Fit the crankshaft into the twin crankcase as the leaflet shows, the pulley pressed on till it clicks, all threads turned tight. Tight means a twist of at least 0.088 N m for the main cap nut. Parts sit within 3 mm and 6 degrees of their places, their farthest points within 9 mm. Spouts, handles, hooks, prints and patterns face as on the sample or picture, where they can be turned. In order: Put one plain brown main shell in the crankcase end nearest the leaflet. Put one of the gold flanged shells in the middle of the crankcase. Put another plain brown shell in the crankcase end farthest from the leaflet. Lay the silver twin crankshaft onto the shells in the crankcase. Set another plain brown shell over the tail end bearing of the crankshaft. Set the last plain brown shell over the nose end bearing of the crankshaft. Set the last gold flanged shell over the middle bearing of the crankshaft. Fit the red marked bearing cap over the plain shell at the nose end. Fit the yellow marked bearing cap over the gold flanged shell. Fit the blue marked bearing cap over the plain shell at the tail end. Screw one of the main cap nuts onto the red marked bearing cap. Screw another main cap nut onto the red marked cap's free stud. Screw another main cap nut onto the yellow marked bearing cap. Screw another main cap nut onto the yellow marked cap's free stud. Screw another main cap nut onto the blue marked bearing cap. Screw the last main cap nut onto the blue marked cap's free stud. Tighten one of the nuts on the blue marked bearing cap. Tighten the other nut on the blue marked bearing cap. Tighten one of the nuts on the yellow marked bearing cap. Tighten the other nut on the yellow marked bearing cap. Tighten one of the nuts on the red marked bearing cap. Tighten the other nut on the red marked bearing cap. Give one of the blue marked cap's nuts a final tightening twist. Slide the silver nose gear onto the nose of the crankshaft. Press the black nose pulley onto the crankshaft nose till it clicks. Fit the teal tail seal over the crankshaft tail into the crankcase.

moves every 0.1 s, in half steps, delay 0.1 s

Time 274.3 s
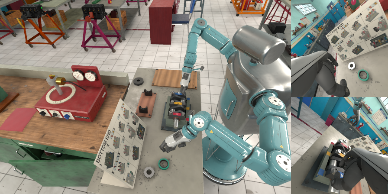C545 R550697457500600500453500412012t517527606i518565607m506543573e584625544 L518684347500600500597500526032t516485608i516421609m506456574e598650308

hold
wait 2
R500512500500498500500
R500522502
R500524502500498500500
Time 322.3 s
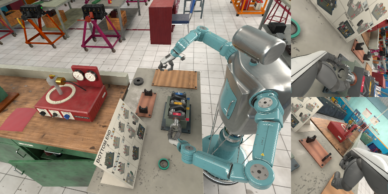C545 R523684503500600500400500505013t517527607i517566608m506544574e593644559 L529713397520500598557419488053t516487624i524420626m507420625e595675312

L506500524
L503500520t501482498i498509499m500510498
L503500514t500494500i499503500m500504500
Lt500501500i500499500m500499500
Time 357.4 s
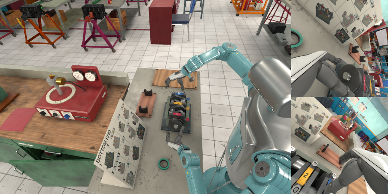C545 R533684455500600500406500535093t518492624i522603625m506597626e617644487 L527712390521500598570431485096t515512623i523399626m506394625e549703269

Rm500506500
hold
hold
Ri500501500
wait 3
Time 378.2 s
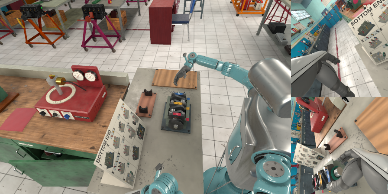C545 R547695487480500402437577513073t515503624i524591625m506591625e631678487 L476684291500600500599500510096t515512623i523399626m506394625e549658243

hold
hold
hold
hold
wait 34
done
